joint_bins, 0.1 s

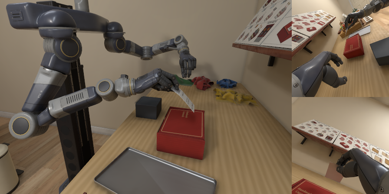R joints -67 -28 56 128 163 14 -131, 487 -151 211, 83 31 -47, 50 -2 87, 0, tips 15 42 124, 23 53 125, 6 54 125, -10 42 56, -22 42 51. L joints 63 77 -74 90 112 -68 -47, 508 192 187, 10 -24 -97, -37 89 -26, 43, tips 15 -18 124, 24 -76 125, 6 -76 125, -10 -40 66, -22 -39 60. Torso joints 531. Base. Camera 548 -713 378, -27 90 -34, 96 28 -1

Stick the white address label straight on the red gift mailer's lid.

128 128 128 128 128 128 128 0 128 128 128 128 128 128 128 128 128 128 128 128 128 128 128 128 128 128 128 128 128 128 113 128 128 128 128 128 128 128 128 128 128 128 128 128 128 128 128 135 128 128
